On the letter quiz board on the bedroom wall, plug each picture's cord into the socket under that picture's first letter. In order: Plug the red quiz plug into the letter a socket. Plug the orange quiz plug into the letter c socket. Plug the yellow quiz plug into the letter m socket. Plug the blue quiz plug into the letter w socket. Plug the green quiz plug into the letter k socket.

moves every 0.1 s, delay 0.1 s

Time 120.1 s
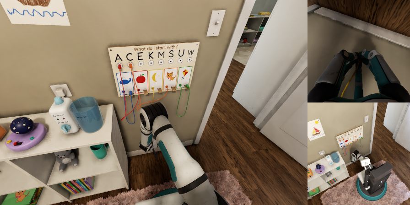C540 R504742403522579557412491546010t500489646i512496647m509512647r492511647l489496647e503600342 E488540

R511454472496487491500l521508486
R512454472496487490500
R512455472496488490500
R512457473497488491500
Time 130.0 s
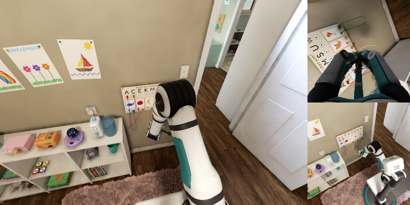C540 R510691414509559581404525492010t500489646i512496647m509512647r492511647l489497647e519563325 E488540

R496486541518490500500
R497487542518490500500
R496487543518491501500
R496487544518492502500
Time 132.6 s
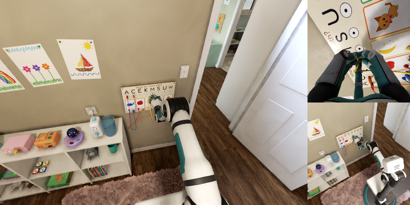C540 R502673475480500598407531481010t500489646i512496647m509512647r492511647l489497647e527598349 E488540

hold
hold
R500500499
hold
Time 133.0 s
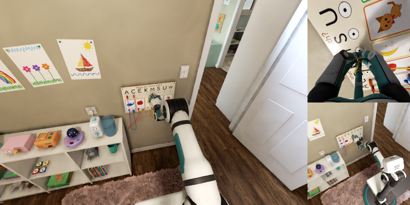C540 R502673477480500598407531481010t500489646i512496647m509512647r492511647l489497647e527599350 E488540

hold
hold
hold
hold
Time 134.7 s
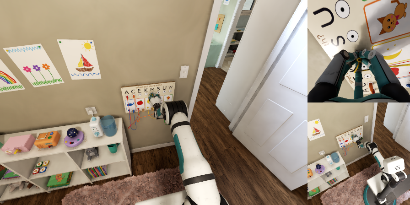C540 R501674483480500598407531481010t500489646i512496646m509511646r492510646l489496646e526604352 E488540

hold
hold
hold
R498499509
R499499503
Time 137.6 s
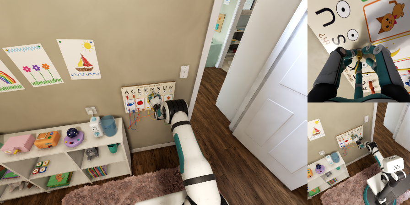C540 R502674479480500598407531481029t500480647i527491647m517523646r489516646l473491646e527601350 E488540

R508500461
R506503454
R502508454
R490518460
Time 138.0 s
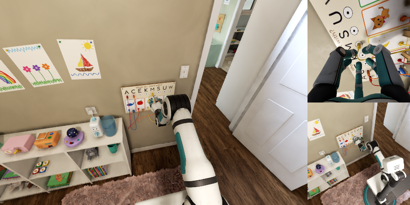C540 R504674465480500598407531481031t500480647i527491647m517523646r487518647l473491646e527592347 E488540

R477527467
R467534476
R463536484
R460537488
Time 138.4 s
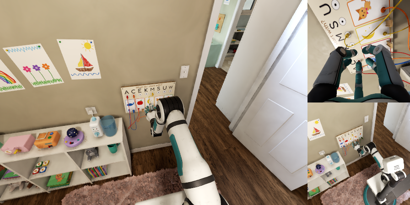C540 R494686450480500598407531481031t500480647i527491647m517523646r487518647l473491646e520595347 E488540

R459537490
R460536493
R460536496
R460534504
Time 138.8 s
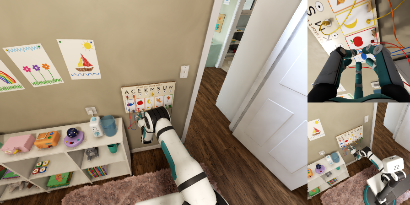C540 R476702446481500598407531482031t500480647i527491647m517523646r487518647l473491646e507610347 E488540

R462531513
R471522523
R480513528
R489505526
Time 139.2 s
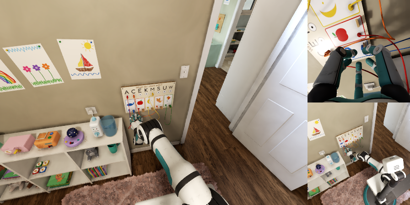C540 R461713453481499598407531482031t500480647i527491647m517523646r487518647l473491646e500628344 E488540

R494503522499499500500
R495503519
R494506516
R493505516
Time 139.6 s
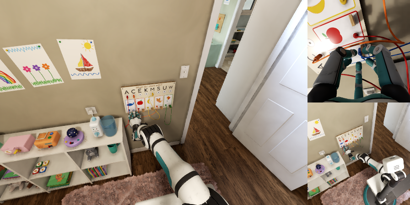C540 R457715462480500598407531481031t500480647i527491647m517523646r487518647l473491646e501638344 E488540

R494503517
R496502516
R497501513
R499500508
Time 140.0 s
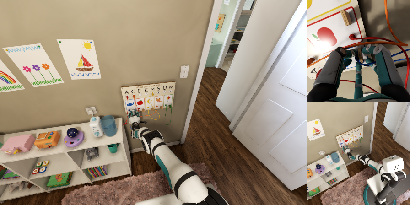C540 R455716469480500598407531481031t500480647i527491647m517523646r487518647l473491646e502648343 E488540

hold
hold
R500501500
hold
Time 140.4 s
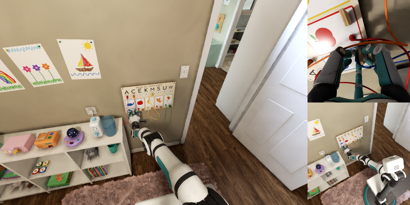C540 R455716471480500598407531481031t500480647i527491647m517523646r487518647l473491646e503650342 E488540

hold
hold
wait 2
Rt500508500i511496500m507510500r505492500
hold
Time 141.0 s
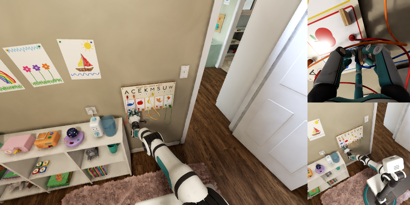C540 R455716471480500598407531481031t500480647i527491647m517523646r487518647l473491646e503650342 E488540

Ri512496500m507510500r505493500
Rt500506499i508498500m504506500
Rt500508497r503496499
Rt500510496r505495497
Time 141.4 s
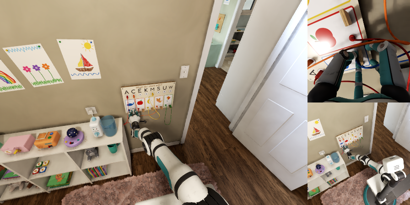C540 R455716471480500598407531481031t500485648i539487647m524533646r491512648l473491646e503650342 E488540

Rt500511494r506493496
Rt500512492r507491494
Rt500512491r508489492
Rt500512490r507487491
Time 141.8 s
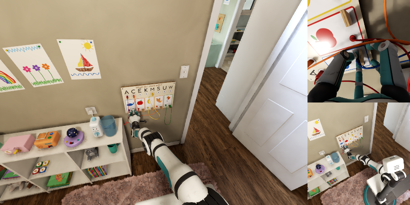C540 R455716471480500598407531481030t500488647i541487647m525535646r493512648l473491646e503650342 E488540

hold
hold
Rt500501502r499497499
Rt500502503r499495499
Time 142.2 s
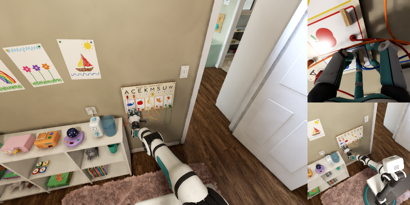C540 R455716471480500598407531481030t500487645i541487647m525535646r493512647l473491646e503650342 E488540

Rt500506502r499494499
Rt500507500r501493498
Rt500509497r504492497
R500500501t500510493r507491495
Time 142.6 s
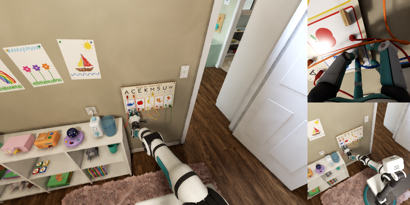C540 R455716471480500598407531481032t500486650i541487647m525535646r489511648l473491646e503650342 E488540

R500500501
R500500500t500502495r505499497
R500499500t500502494r505499496
R500497500t500502493r505499496
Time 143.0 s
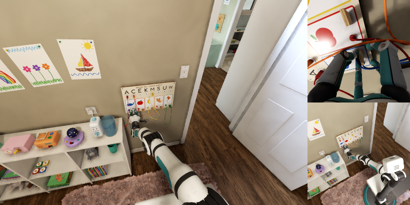C540 R455716471480500598407531481031t500486647i541487647m525535646r492512648l473491646e503650342 E488540

R500494500t500505493r505497495
R500490500t500508496r504494496
R500486498t500509500r502491497
R501482497
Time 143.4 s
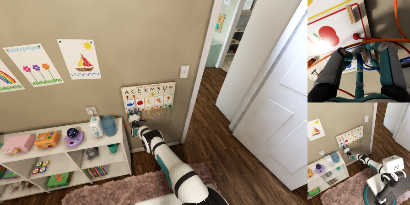C540 R455713470480500598407531481030t500488643i541487647m525535646r495513646l473491646e502646343 E488540

R501482496
R502486495t500499502r498495499
R502491495t500497502r498491498
Rt500497502r498488497
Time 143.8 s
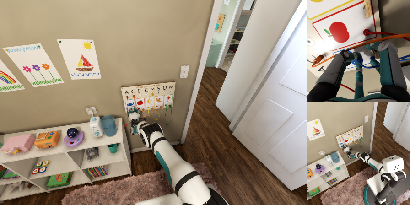C540 R455706469480500598407531481030t500489647i541487647m525535646r493514648l473491646e501636345 E488540

Rt500499500r500487495
Rt500503497r503488494
Rt500508494r507492494
hold
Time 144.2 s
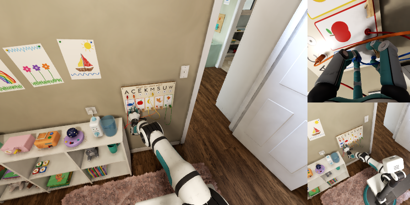C540 R455705468480500598407531481032t500483649i541487647m525535646r489505646l473491646e501634345 E488540

hold
R500500501t500506499r504506500
Rt500508499r504507500
Rt500510499r504508500
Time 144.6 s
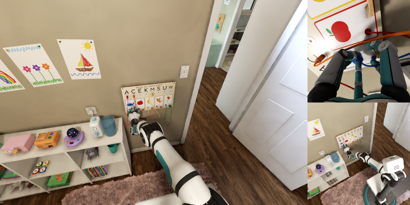C540 R455705469480500598407531481030t500487647i541487647m525535646r494511647l473491646e501634345 E488540

R501501500t500505499r501503500
Rt500498500r498498500
Rt500495501r497495500
Rt500495501
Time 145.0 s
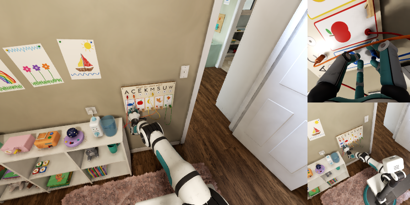C540 R455705469480500598407531481027t500492646i541487647m525535646r495514647l473491646e501634345 E488540

Rt500497501r499497500
hold
Rt500499500
hold
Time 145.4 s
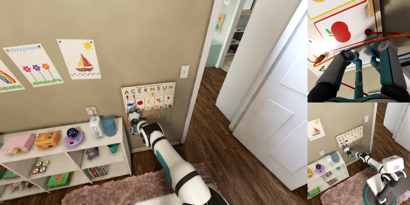C540 R455705469480500598407531481028t500489647i541487647m525535646r493510647l473491646e501634345 E488540

hold
hold
hold
hold
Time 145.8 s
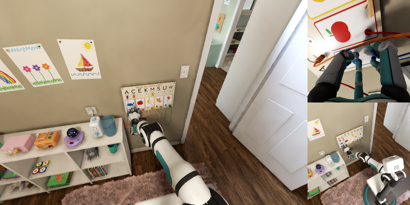C540 R455705469480500598407531481028t500488647i541487647m525535646r493510647l473491646e501634345 E488540

hold
R500503501t500487500i483505500m489485500r492510500l504501500
R500506502t500484500i486504500m492488500r490513500l501500500
R500509503t500482500i491503500m495493500r489515500l497499500
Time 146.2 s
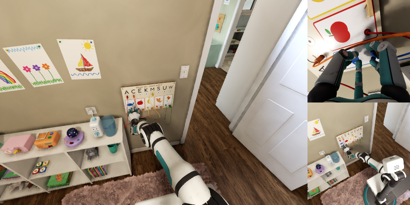C540 R455706469480500598407531481031t500482647i535489647m521529647r491513646l474492646e501635345 E488540

R500510503t500486500i502499499m502502499r491513500l492497500
R500512503t500488500i508497499m505507500r492511500l489497500
R500510503t500489500i510497500m506509500r493510500l488496500
R500509502i509498500r495507500
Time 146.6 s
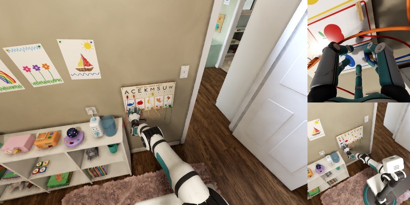C540 R455710470480500598407531481055t500464647i533489646m521529647r480528646l467489646e502641344 E488540

R500508502m503504500
R501508501i502499500
R501509500
R500508500
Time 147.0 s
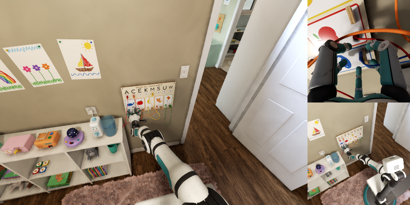C540 R455714471480500598407531481067t500458647i540487647m524534647r476533646l460487646e503647343 E488540

R500508500
R500505500
R501504500
hold
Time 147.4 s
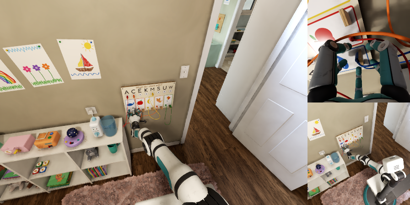C540 R455716471480500598407531481067t500458647i540487647m525534647r476534646l460487646e503651342 E488540

hold
R500500501
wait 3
Rt500511500i505499500m503504500r506491500l490497500
Rt500512504r505493502
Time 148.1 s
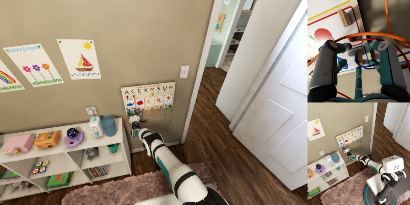C540 R455717471480500598407531481067t500458647i540487647m525534647r476534646l460487646e503652342 E488540

Rt500512504r505493502
Rt500515501r505493502
Rt500519497r505493501
Rr506493501
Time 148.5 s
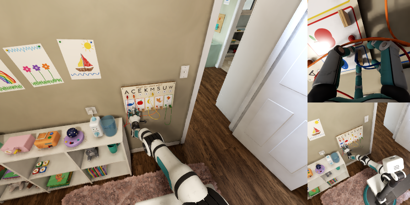C540 R455717471480500598407531481057t500470650i544486647m527537647r480527648l451484646e503651342 E488540

Rr506492500
Rt500505498r507491498
Rt500507497r507490497
Rt500508495
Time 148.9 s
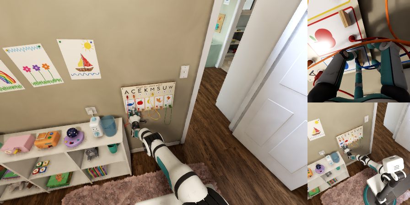C540 R455717471480500598407531481039t500486648i545486647m528538647r488517649l450484646e503651342 E488540

Rt500509495
Rt500509494r504493497
Rt500510494r506490496
Rt500499500i498500500m499498500r501497499l502500500
